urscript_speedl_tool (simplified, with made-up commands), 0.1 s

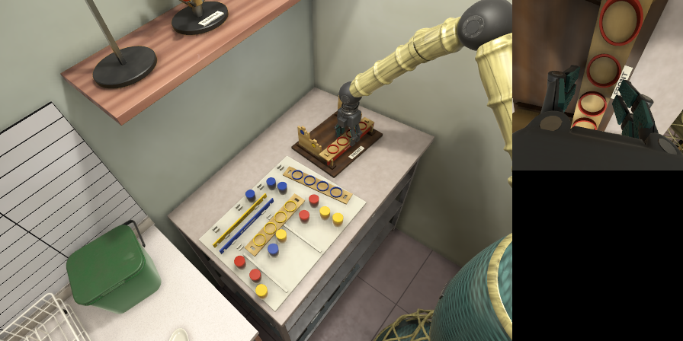R 225 1042 977, 0 100 0, 65 0 -76, 68. Base. Camera 1123, -13 77 62, 99 16 0

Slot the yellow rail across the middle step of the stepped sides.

speedl(in_tool([0.007, -0.004, -0.041, 0.00, 0.00, 0.00]), a=5)
rq_move(99)
set_base([0.000, 0.000, 0.00])
